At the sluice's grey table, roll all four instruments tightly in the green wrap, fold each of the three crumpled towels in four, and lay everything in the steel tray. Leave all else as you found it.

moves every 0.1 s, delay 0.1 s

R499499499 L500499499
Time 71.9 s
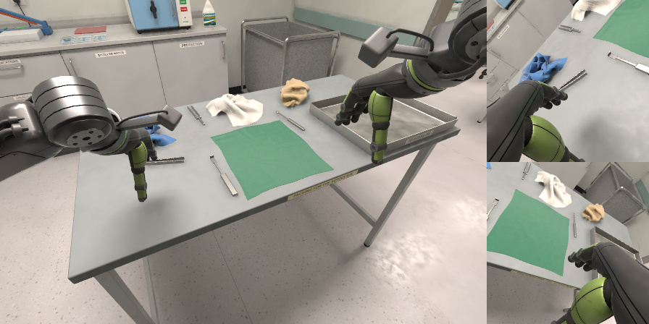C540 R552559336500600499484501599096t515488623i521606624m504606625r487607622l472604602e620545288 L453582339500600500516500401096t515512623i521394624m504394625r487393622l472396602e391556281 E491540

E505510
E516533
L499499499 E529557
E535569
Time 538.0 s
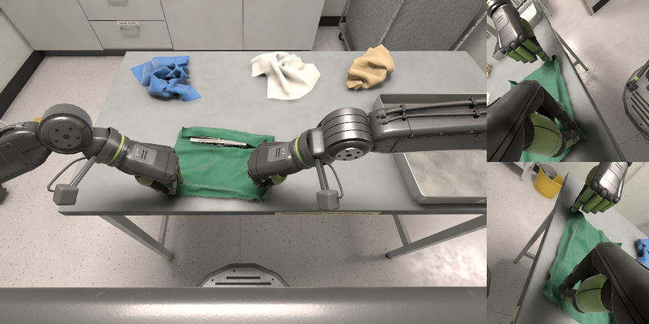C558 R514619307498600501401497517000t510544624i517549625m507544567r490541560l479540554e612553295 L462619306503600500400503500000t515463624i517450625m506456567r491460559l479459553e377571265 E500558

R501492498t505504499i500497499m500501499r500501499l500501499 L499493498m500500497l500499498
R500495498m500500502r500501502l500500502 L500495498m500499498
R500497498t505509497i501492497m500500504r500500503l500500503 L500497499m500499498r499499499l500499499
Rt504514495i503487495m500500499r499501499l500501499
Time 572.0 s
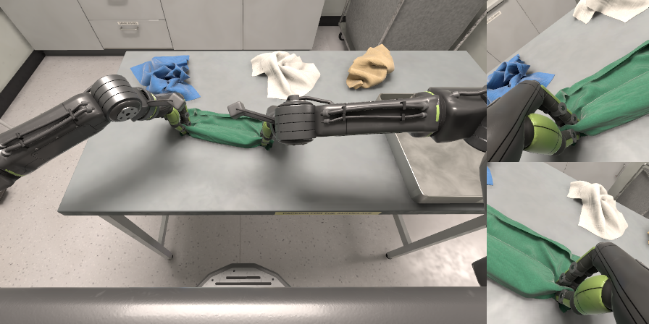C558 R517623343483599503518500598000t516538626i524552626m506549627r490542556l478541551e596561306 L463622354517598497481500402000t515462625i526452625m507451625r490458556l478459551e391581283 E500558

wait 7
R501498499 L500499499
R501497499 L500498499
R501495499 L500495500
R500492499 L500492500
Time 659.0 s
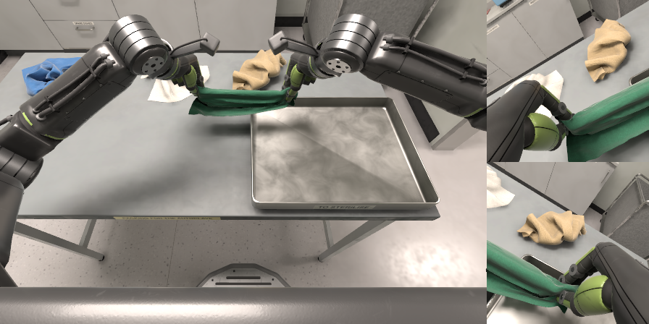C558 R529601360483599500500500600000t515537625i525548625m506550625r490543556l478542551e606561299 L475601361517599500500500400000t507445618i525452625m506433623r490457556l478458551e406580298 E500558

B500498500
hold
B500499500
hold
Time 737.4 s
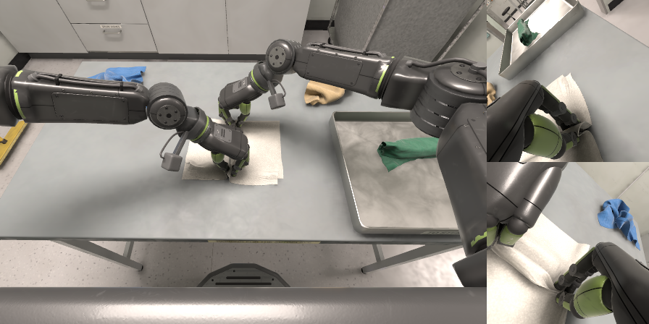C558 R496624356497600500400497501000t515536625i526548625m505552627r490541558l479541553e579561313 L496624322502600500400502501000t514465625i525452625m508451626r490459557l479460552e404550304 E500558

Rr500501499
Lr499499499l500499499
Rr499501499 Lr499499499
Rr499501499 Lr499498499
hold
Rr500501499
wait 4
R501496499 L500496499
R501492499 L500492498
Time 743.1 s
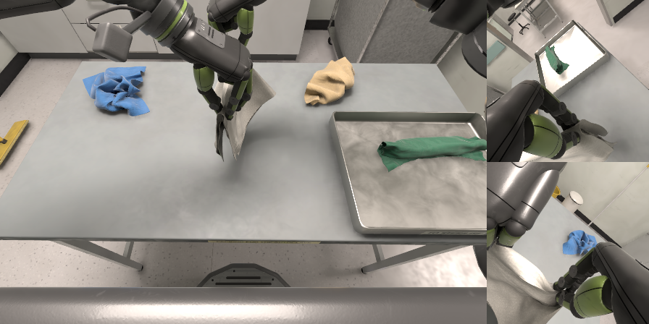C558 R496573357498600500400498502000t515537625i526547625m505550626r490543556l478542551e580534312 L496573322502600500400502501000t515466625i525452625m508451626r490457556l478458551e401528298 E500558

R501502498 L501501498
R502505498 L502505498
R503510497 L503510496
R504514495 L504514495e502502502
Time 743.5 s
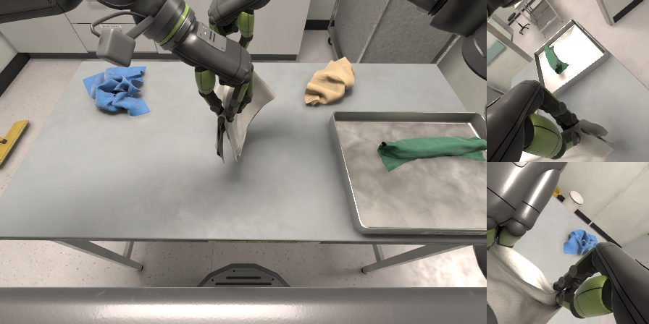C558 R497575356498600500400498502000t515537625i526547625m505550626r490543556l478542551e580535312 L496575321502600500400502501000t515466625i525452625m508451626r490457556l478458551e401528298 E500558

R505518494 L506518494
R506521494e508509499 L506520493
R506522494e509509498 L506521493
R506521494e509511498 L506521493
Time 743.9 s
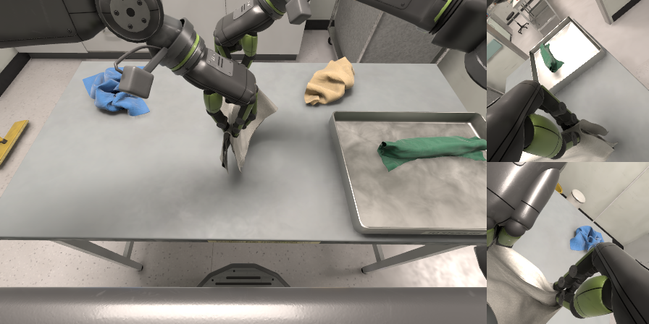C558 R499584354498600500400498502000t515537625i526547625m505550626r490543556l478542551e584539312 L499583319502600500400502501000t515466625i525452625m508451626r490457556l478458551e402530299 E500558

R504519494e506510499 L506519493
R504517495e505508499 L505516494
R503512496 L503511495
R502507497 L502506497
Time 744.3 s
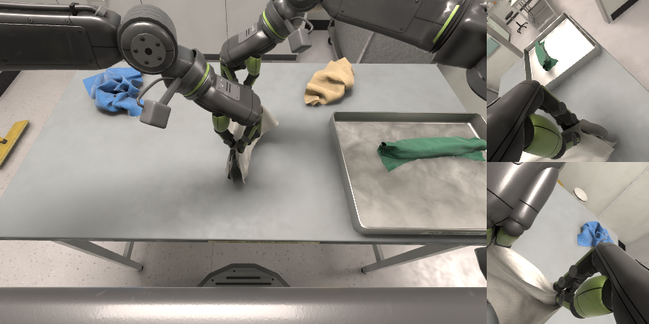C558 R501592352498600500400498502000t515537625i526547625m505550626r490543556l478542551e587543311 L501592317502600500400502501000t515466625i525452625m508451626r490457556l478458551e404532301 E500558

L501502498
L500500499
hold
hold
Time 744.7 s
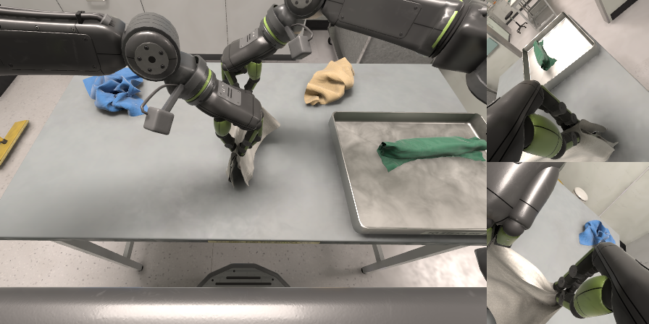C558 R501594352498600500400498502000t515537625i526547625m505550626r490543556l478542551e588544311 L501593317502600500400502501000t515466625i525452625m508451626r490457556l478458551e404533302 E500558

hold
B495494500
B486483500
B476471501
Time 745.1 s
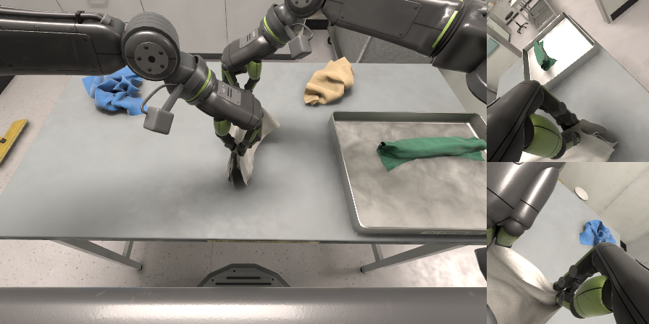C558 R501594351498600500400498502000t515537625i526547625m505550626r490543556l478542551e588544310 L501593316503600499400503501000t515466625i525452625m508451626r490457556l478458551e405533301 E500558

B468463501
B465460500
B468462500
B474469500
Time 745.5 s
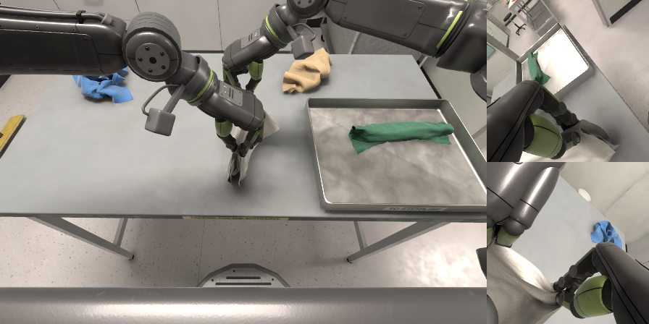C558 R501593351497600500400497502000t515537625i526547625m505550626r490543556l478542551e586544313 L501592316502600500400502501000t515466625i525452625m508451626r490457556l478458551e402533304 E500558

B483480501
B494491500
B500491499
B501479499
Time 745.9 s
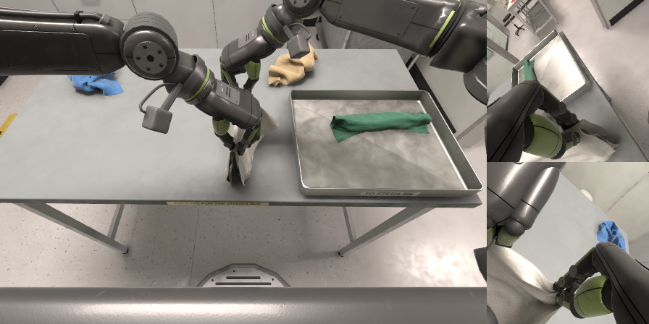C558 R500593352498600500400498502000t515537625i526547625m505550626r490543556l478542551e586544312 L500593318502600500400502501000t515466625i525452625m508451626r490457556l478458551e402534303 E500558

B501464498
B500452497
B499447496
B499448497
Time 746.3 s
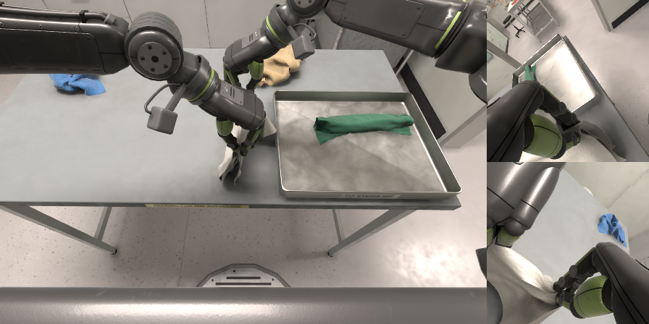C558 R502593351498600500400498502000t515537625i526547625m505550626r490543556l478542551e586544310 L502593317502600500400502501000t515466625i525452625m508451626r490457556l478458551e403533302 E500558

B500456498
B500467499
B500482499
hold
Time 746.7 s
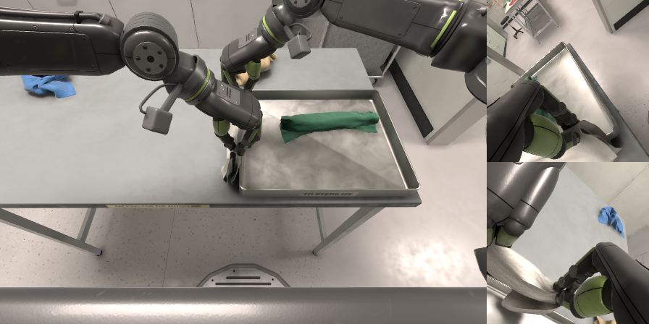C558 R500593352497600500400497502000t515537625i526547625m505550626r490543556l478542551e584544311 L500593317502600500400502501000t515466625i525452625m508451626r490457556l478458551e401533302 E500558

hold
hold
hold
hold
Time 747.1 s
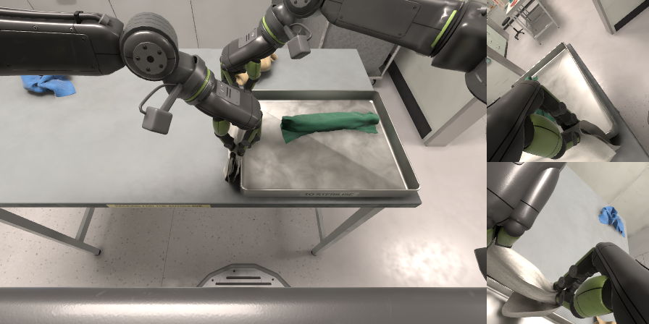C558 R501593352498600500400498502000t515537625i526547625m505550626r490543556l478542551e588544311 L501593317503600500400503501000t515466625i525452625m508451626r490457556l478458551e405533302 E500558

hold
hold
hold
hold
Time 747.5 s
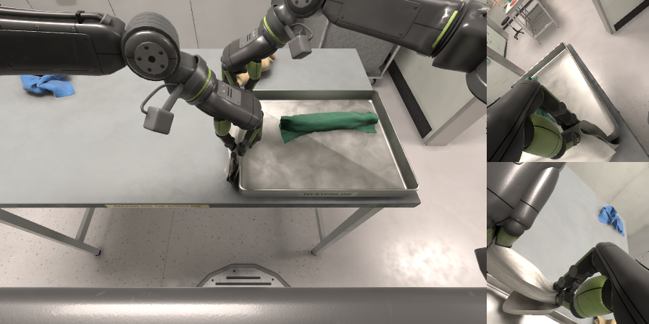C558 R501593352498600500400498502000t515537625i526547625m505550626r490543556l478542551e587544311 L501593317502600500400502501000t515466625i525452625m508451626r490457556l478458551e404533302 E500558

hold
hold
R502500499 L502500499
R505502499500500501500 L505502499500500501500
R509504499500500502500 L508504498500500502500
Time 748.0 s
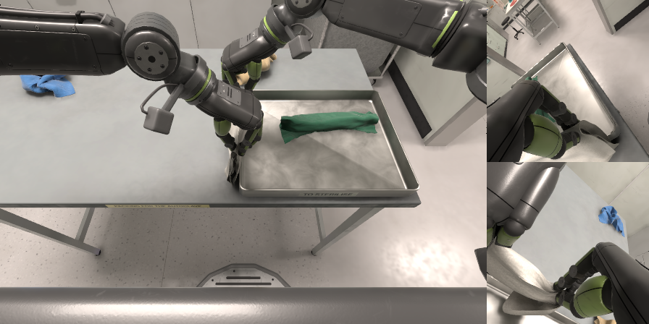C558 R501594352498600500400498502000t515537625i526547625m505550626r490543556l478542551e588544311 L501593317502600500400502501000t515466625i525452625m508451626r490457556l478458551e404533302 E500558

R512506499500499502500 L511506498500500502500
R514508499500499503500 L514508497500499503500
R516509499501499503500 L516509497500499503500
R517509499501500504500 L517509498500500503500
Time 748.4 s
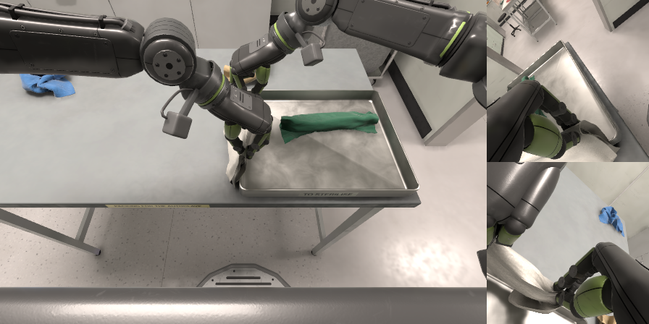C558 R506596352494600500400494501000t515537625i526547625m505550626r490543556l478542551e592547309 L506596317499600500400499501000t515466625i525452625m508451626r490457556l478458551e410532305 E500558

R517509499500500504500 L516509498501500504500
R517510499500500505500 L516510497501499505500
R517510499500499505500 L517510498500499505500e527495509
R517510499500499505500 L517510498500500505500e527495508
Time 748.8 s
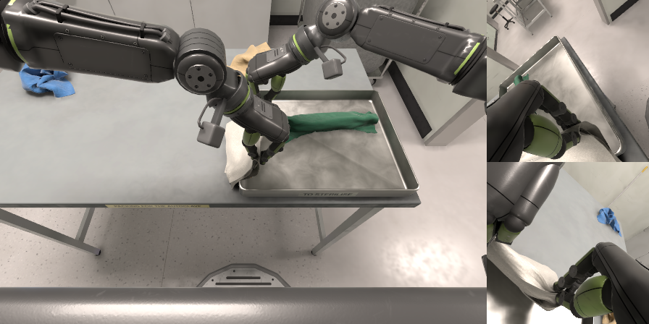C558 R512601351488599500401488500000t515537625i526547625m505550626r490543556l478542551e599553305 L512600316493600500400493500000t515466625i525452625m508451626r490457556l478458551e420531310 E500558

R517510500500500505500 L516509499500500505500
R515508500501501505500e511509491 L514508499500500505500
R512507499501500504500e509507492 L512507498500500504500
R507505499500500503500e505506495 L508504498501500503500
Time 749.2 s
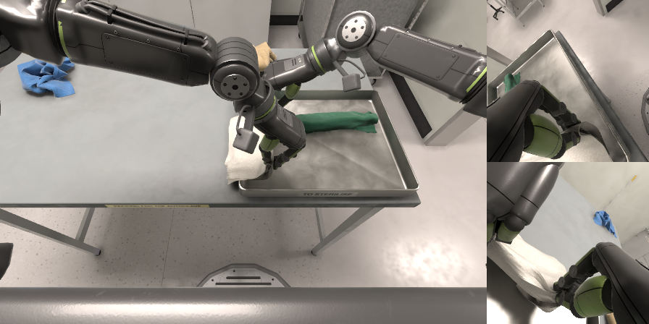C558 R519606351480598500402480500000t515537625i526547625m505549626r490543556l478542551e605558300 L519605316485599499401485500000t514466625i525452625m508451626r490457556l478458551e431530313 E500558

R504503499 L504502499
R501499500500500501500 L501500499500500500500
hold
R499499499 L499499499500500500500
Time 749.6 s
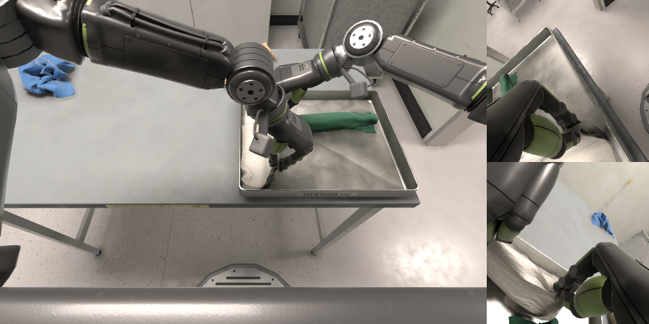C558 R522607351477597500403477500000t515537625i526547625m505550626r490543556l478542551e606560299 L522607316482598500402482500000t514466625i525452625m508451626r490457556l478458551e436530314 E500558

hold
hold
R501500499 L500500499500500501500
R503501499500500501500 L502501499500500502500
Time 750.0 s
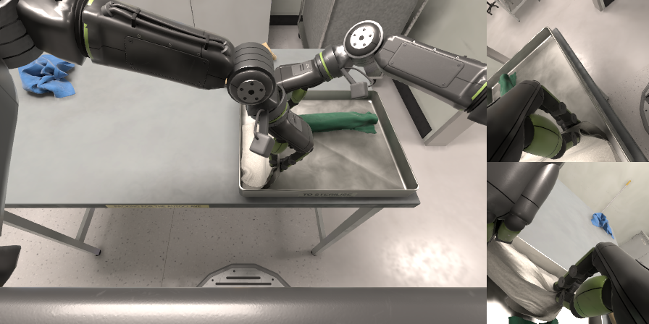C558 R522607351476597500403476500000t515537625i526547625m505549626r490543556l478542551e606560299 L522607316482598500402482500000t514466625i525452625m508451626r490457556l478458551e436530314 E500558

R506503499500500503500 L506504498500500504500
R509505499501500505500 L509506498500500506500
R511507499501500506500 L511508499500500507500
R512508499500500507500 L512509499500500508500
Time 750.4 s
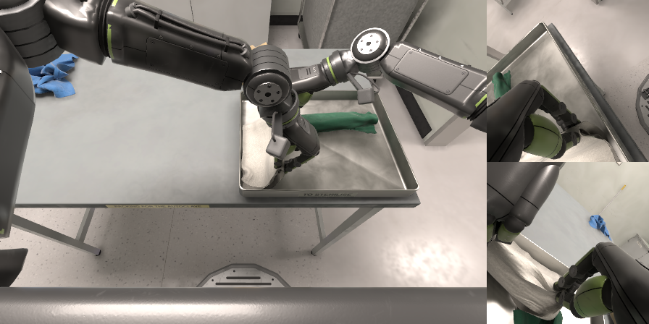C558 R525610351471596501404471500000t515537625i526547625m505549626r490543556l478542551e608563297 L525609316475597500403475500000t514466625i525452625m508451626r490457556l478458551e442530314 E500558

R513508498500500507500 L513510498500500508500
R512508498500500507500 L513510498500500508500e529511501
R512508498500500507500 L512510499501500509500e527517501
R511509498500500507500 L512510499501500509500e527519500
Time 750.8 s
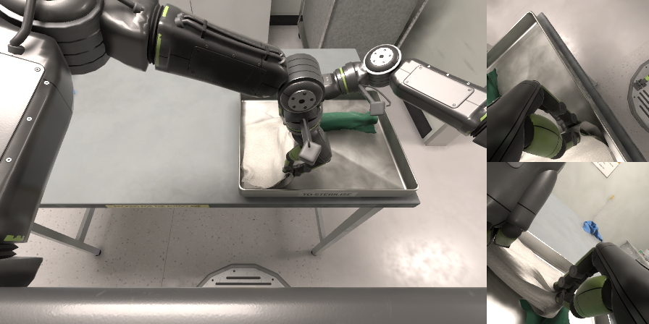C558 R530613351461592500408461500000t515537625i526547625m505549626r490543556l478542551e611568292 L530614316462593499407462500000t514466625i525452625m508451626r490457556l478458551e454533315 E500558

R511509499500500506500 L511511499500500509500e525521499
R511509499500500506500 L511511499500500508500e523521498
R510508499500500505500 L509510499500500507500e523518497
R508507499500500505500 L508508499501500507500e520517496
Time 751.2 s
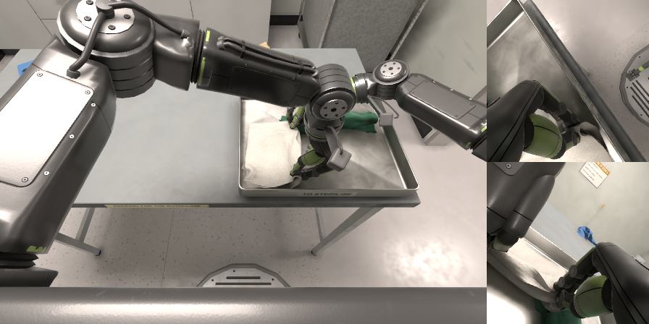C558 R535617351452588500412452500000t515537625i526547625m505549626r490543556l478542551e612573289 L535619316450587499413450500000t514466625i525452625m508451626r490457556l478458551e464541315 E500558

R505505499 L505506499501500505500
R502503499500500502500 L503503499
L501501499500500501500
hold
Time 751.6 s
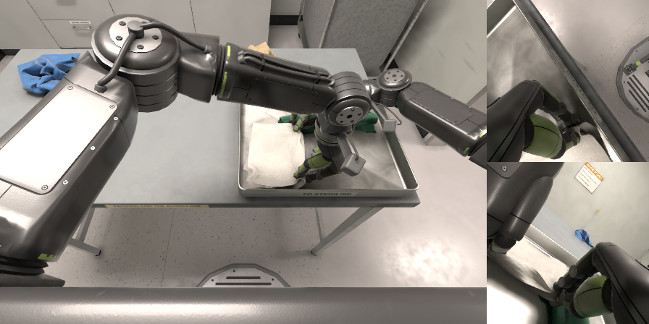C558 R537619351448585500415448501000t515537625i526547625m505549626r490543556l478542551e612576287 L537621316445584500416445500000t514466625i525452625m508451626r490457556l478458551e471546313 E500558

hold
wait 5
Rt503528488i494491496m500489493r500500501 Lt504471488i495511495m497511493r500500501l500500501
Rt501511495i497502500m501502497r500499504l500499501 Lt502487495i500495501m498498498r500501502l500500503
Rt500492499i499518502m502517500r500498508l501498506 Lt501506499i501484501m499484500r500502505l501502506
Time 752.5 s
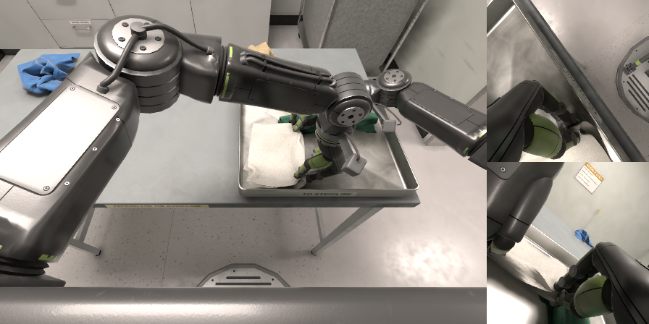C558 R537619351448585500415448501000t514537625i524548625m503549625r490543556l478541551e612576288 L537621316445583500417445500000t514465625i522451625m508451625r490457556l478458551e471546313 E500558

Rt501485499i501522501m502519500r500499506l501498507 Lt501513500i501480501m500480500r500502508l501502507
Rt501481500i499519498m502520500 Lt500518501i500480500m499479500l501502505
Rt500489500i499513498m501510500r500500502l500500504 Lt500511501i499489499m499489500r500501505
Rt500496501i500506500r500500502l500500502 Lt500504500i500491499r500500502l500500501
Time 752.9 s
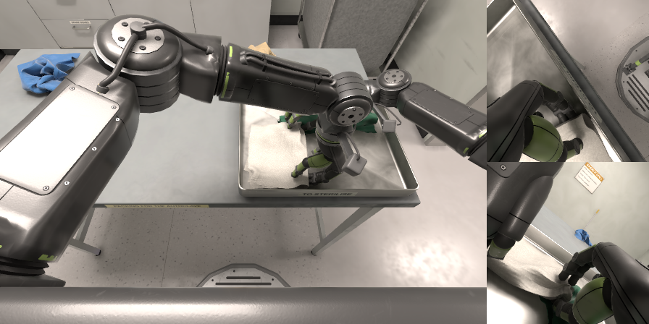C558 R537619351448585500415448501031t515523624i524568625m506570625r490541563l479539558e612576288 L537621316445583500417445500030t515477624i523433626m507431624r490459564l479461558e471546313 E500558

R499499499i500502501m500500501 Li501493499m500495501l500500501
Rr500499501 Lt500499500i501494500
Ri500499500r500499501 Li501494501m500495502
Le501506500
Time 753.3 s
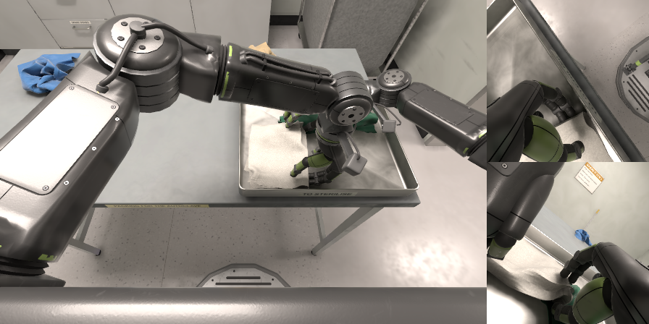C558 R537619351448585500415448501036t515521625i523572626m507572625r490541565l479539560e612576288 L537621316445584500416445500034t515479624i523429624m506430624r490460566l478461559e471546313 E500558

Re500497502 L499500499m500494502e499509501
R500497499 L499500499e499511501
R501496500 L500499499i501495501e501507500
R501497499 L501499499e502507499
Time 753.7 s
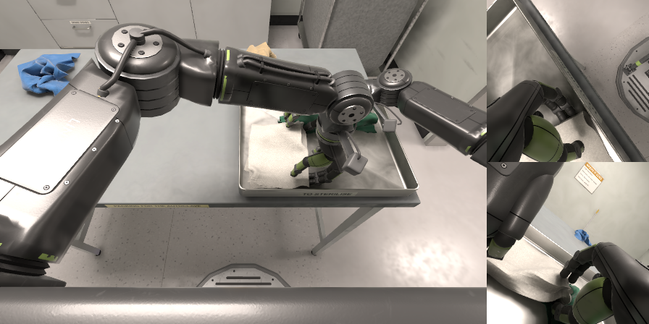C558 R537619351448585500415448501035t515521625i524572625m507572626r490540566l479539560e613575288 L537620316445584500416445500035t515478625i524428625m506428625r490460566l478461559e471549314 E500558

R502495499 L501497499i501496501e502507500
R501495499 L501497499e501507499
R501496498 L501496499i500499501e502507499
R502491499 L503493500i500500501m500501500e503507499
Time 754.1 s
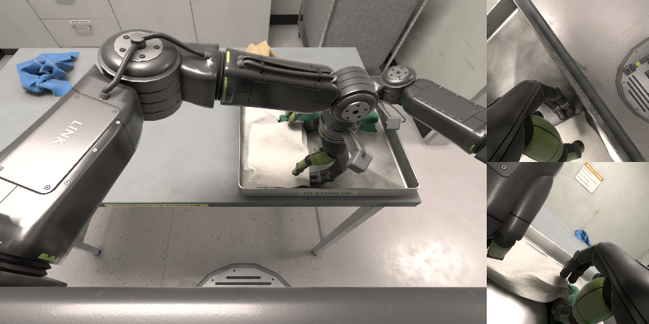C558 R538617351448585500415448501035t515521625i524572625m507572626r490540566l479539560e613575287 L538619316445583500417445500039t515478625i524424626m506424626r490460566l478461559e471551314 E500558

R504489499 L504489499i499504500m500503499e505508498
R505484498 L505483498m500504499e505506498
R505478499501500500500 L505479499e505502498
R502486498 L502486499e504507498
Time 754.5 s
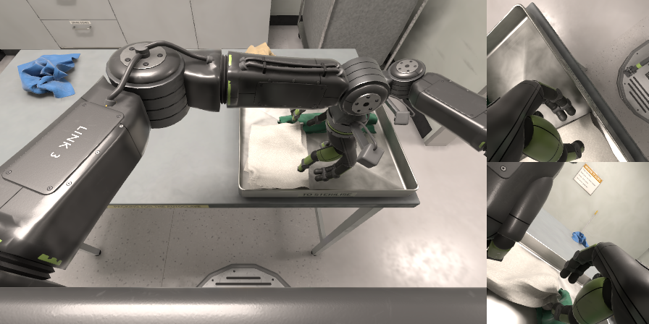C558 R540612351448585500415448501035t515521625i524572625m507572626r490540566l479539560e615572287 L540614316445583500417445500036t515478625i524427626m506427625r490460566l478461559e472553313 E500558

L500491499e503501499
Le502501499
hold
hold
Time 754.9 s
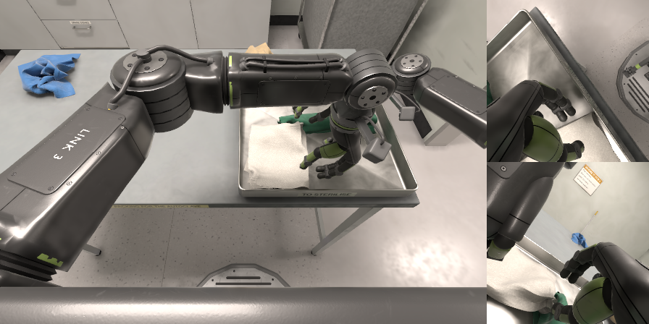C558 R540610351448585500415448500035t515521625i524572625m507572626r490540566l479539560e615571286 L541612316445583500417445500035t515478625i524428626m506428625r490460566l478461559e472556313 E500558

hold
hold
R500496499500501499500e502503500 L498496499501500498500
R500494499499502497500 L495494500501499497500
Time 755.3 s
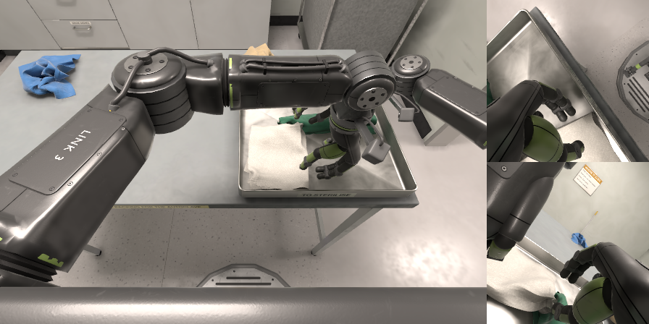C558 R540610351448585500415448500035t515521625i524572625m507572626r490540566l479539560e615571286 L541612316445583500417445500035t515478625i524428626m506428625r490460566l478461559e472556313 E500558

R500491498498505494500 L491490500501496495500
R501486499498507492500 L488485501502495492500
R501486498497508491500 L485484501503494490500
R502484499496509490500 L484483501503493489500
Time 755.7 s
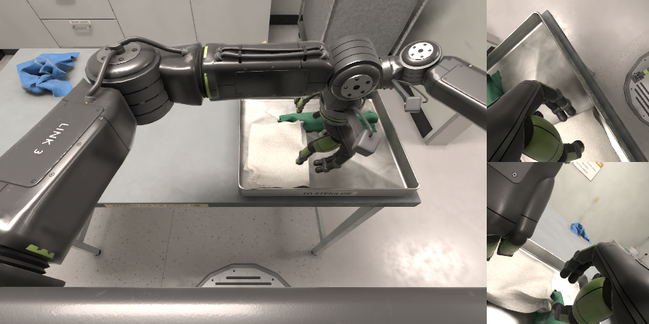C558 R542605351456590501410457509035t515521625i524572625m507572626r490540566l479539560e618566285 L537606317453588499412453494035t515478625i524428626m506428625r490460566l478461559e465554315 E500558

R502483499496510489500 L483482501503492489500
R502484499496511488500 L483482502503492488500
R502484499496511489500 L482482503503492489500
R502484499497511490500 L479483504503491490500
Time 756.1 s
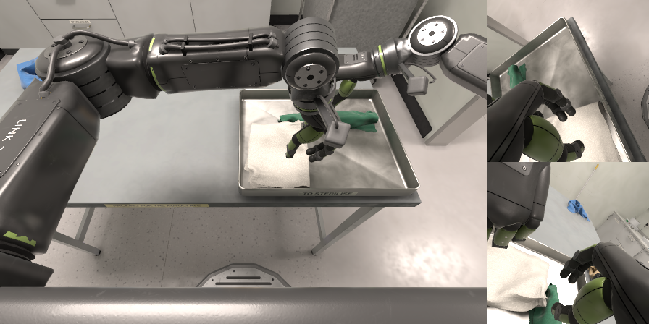C558 R544599351473596501407473525035t515521625i524572625m507572626r490540566l479539560e621558284 L531599318470595499407470481035t515478625i524428626m506428625r490460566l478461559e450553317 E500558

R502486499497512491500 L476485506502489491500
R501488498497512493500e502483499 L472487509502488492500
R500490498498512495500 L468489512502487494500
R500491499499513495500 L465490513502485495500
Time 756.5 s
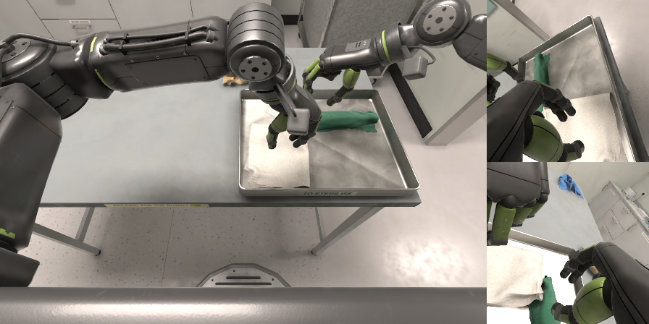C558 R545594351485599501410486542035t515521625i524572625m507572626r490540566l479539560e622550283 L521593322483598499408484464035t515478625i524428626m506428625r490460566l478461559e434554316 E500558

R501492499499513495500 L464490514502485495500e463497489
R501492499498513496500 L463490514501485495500e464498487
R500492499498513496500 L463490514501485495500e465500485
R500493499499513496500 L464491514502485495500e465500483
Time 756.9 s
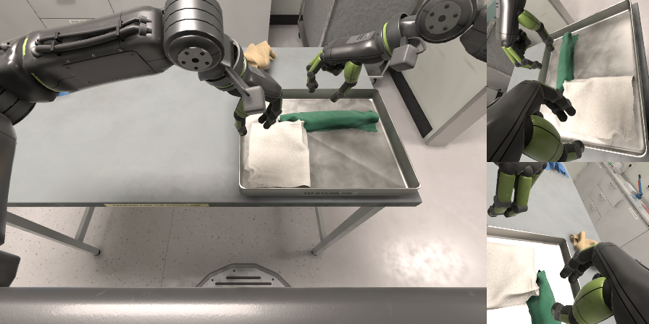C558 R547590351492600501420493560035t515521625i524572625m507572626r490540566l479539560e623545282 L506589328491600498418491444035t515478625i524428626m506428625r490460566l478461559e417553311 E500558

R500492499499513496500 L464491515502485495500
R500494498499514496500 L464493515501484496500
R499494497499514497500 L464494515501484497500
R498495497499515498500 L464496514501485498500
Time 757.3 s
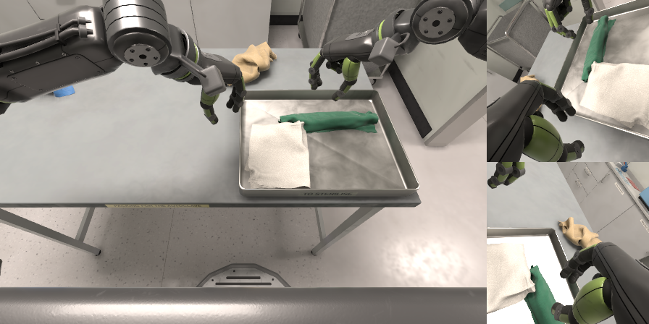C558 R547589351498600501434498575035t515521625i524572625m507572626r490540566l479539560e622542282 L491586335498600499433498426035t515478625i524428626m506428625r490460566l478461559e403554303 E500558

R497497497499515499500 L464499514501485499500
R496498496500515500500 L464501515500484500500
R496499496500516500500 L465502515500484500500
R497499496500516500500 L466502515500484500500
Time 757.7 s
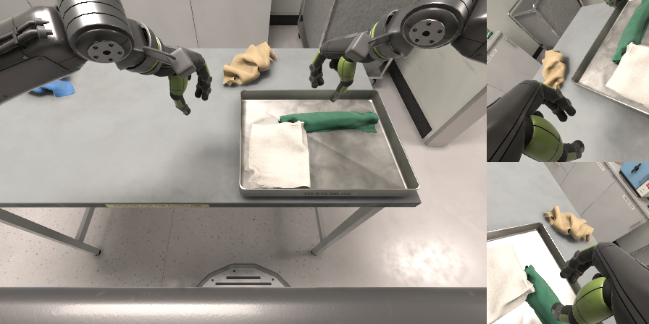C558 R547588350500600500452499588035t515521625i524572625m507572626r490540566l479539560e622540283 L475586342500600500453500412035t515478625i524428626m506428625r490460566l478461559e394554296 E500558

R497499496500514500500e494492505 L469502513500486500500
R497499496500512500500e495493505 L474501511500488500500e490497491
R498499497500509500500 L481500508500491501500
R499499498500505500500 L489499505501495501500
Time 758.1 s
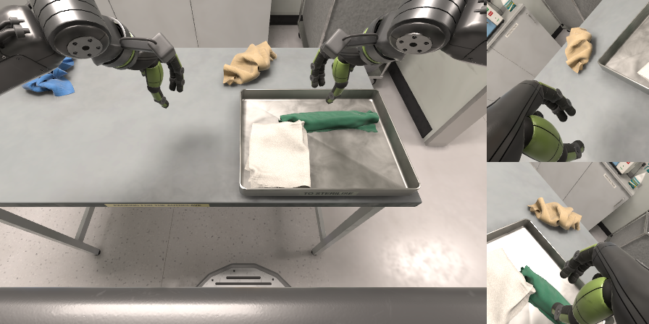C558 R545587349500600501471499596035t515521625i524572625m507572626r490540566l479539560e620537285 L462587347500600500471500404035t515478625i524428626m506428625r490460566l478461559e388554290 E500558

R500500499499502500500 L496500501500498500500
R500499499
R500499499500500500500 L500499499
hold
R499499499
